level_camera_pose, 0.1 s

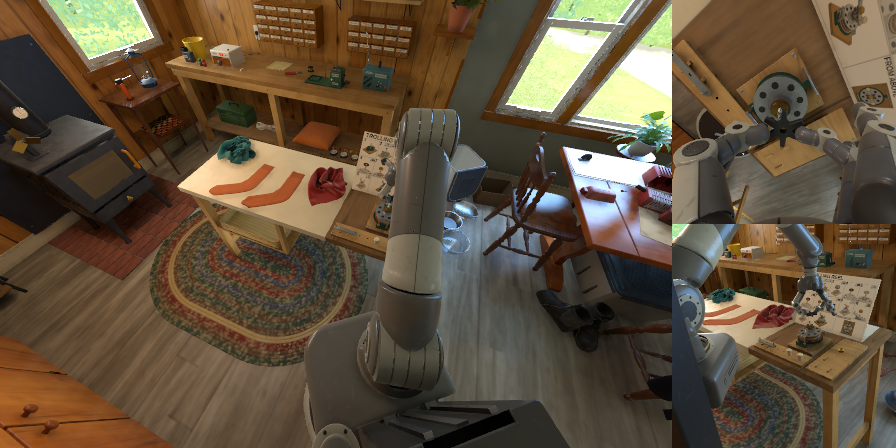R 250 741 717, 0 100 0, 85 0 53, 30, tips 0 -30 158, 30 97 176, 0 24 161, -30 98 175. Base. Camera 895, 0 79 61, 100 0 0
R562685429500600500585500553030t500500500i500500500m500500500r500500500 B500500500

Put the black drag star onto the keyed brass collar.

R561687429500600500579500561016t500506498m500492496
